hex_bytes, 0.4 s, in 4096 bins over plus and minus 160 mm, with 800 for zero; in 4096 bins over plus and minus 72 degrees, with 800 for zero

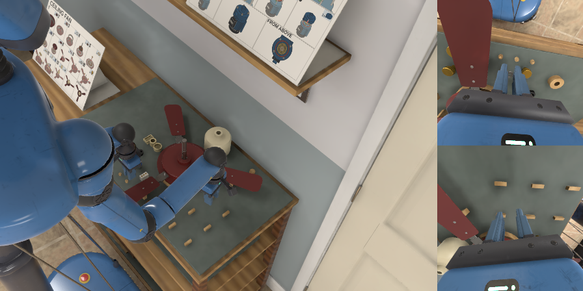R 62 1397 895, 0 100 0, -56 0 -83, 28. L -234 1410 992, 1 100 0, -66 0 75, 15. Base. Camera 2284, 5 78 63, 100 -6 0

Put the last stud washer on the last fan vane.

800800800800800800B474895276DD80380C800E36800800800
